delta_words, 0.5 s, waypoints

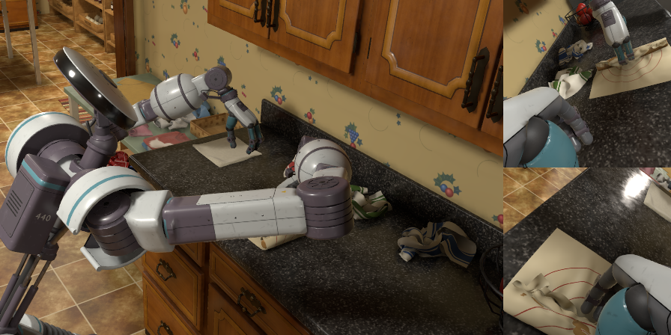R 190 1000 1522, 21 94 -28, -55 35 76, 38, tips 21 28 153, 30 87 155, 6 87 154. L 20 921 1863, 0 100 0, -89 0 46, 45, tips 21 -26 153, 30 -91 155, 6 -91 154. Base. Camera 1957, 3 47 88, 100 -6 0

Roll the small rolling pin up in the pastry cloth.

R right 5 up 3 near 7 tipaway 16 tipleft 12 close 2t500501500i500499500m500500500 L right 0 tipaway 0 open 1t500500500i500500500m500500500 B500500500
